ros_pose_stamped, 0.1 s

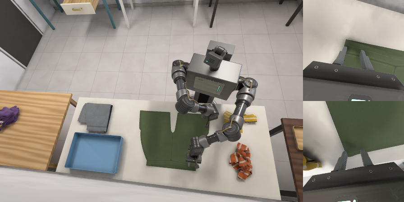R 268 76 829, -29 -8 -95, 27 -96 0, 40. L 695 80 830, 41 12 -91, 27 -96 0, 40. Base. Camera 853 -9 2270, -35 -27 -90, -39 91 -12
right_pose: {position: {x: 0.2678, y: 0.0764, z: 0.8294}, orientation: {x: 0.979, y: 0.134, z: -0.153, w: 0.021}}
right_gripper: {position: 0.0400}
left_pose: {position: {x: 0.6951, y: 0.0796, z: 0.8297}, orientation: {x: -0.967, y: -0.134, z: -0.214, w: 0.030}}
left_gripper: {position: 0.0400}
base: {forward: 0.0000, left: 0.0000, turn_left: 0.000}

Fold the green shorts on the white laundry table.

right_pose: {position: {x: 0.2670, y: 0.0761, z: 0.8273}, orientation: {x: 0.979, y: 0.134, z: -0.153, w: 0.021}}
left_pose: {position: {x: 0.6958, y: 0.0797, z: 0.8277}, orientation: {x: -0.967, y: -0.134, z: -0.214, w: 0.030}}
